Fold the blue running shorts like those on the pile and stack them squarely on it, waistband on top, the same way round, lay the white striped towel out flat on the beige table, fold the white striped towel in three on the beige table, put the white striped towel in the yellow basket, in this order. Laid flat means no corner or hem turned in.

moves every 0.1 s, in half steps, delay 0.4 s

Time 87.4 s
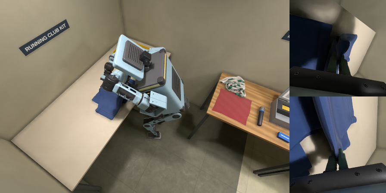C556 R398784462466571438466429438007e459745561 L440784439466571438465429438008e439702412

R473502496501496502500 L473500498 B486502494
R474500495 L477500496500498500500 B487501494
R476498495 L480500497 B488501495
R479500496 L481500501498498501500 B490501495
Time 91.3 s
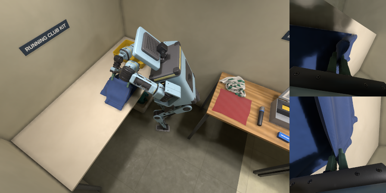C556 R419784491466571439466430438007e490747582 L461784468466571438466429438008e468703438

B496488500
hold
hold
hold
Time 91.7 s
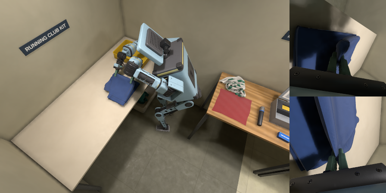C556 R425784502466571439466430438007e496747592 L467784479465570438466429439008e474703449

hold
hold
hold
hold
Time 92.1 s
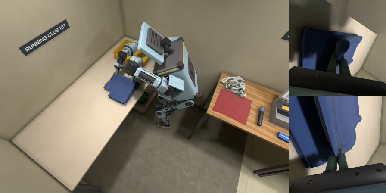C556 R425784503466571439466430438007e497747593 L467784480466571438466429438008e475703450

hold
R504502505 L502502506
R506506509 L506506509
R508510514 L508510514
R511512517 L509512516
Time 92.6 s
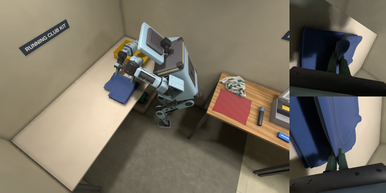C556 R425784503466571439466430438007e497747593 L467784480466571438466429438008e475703450

R512512519 L509512518
R511514517 L512512519
R509514518 L512514519
R511512517 L509512518e496524512
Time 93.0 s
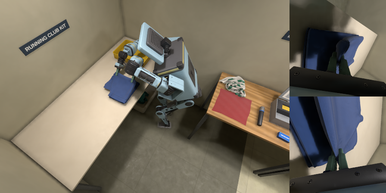C556 R427785505466571439466430438007e498747595 L468785482466571438466429438008e475704452

R510508513 L507508512e493526503
R506506510499500498500 L506506509e494520500
Le496514500
hold
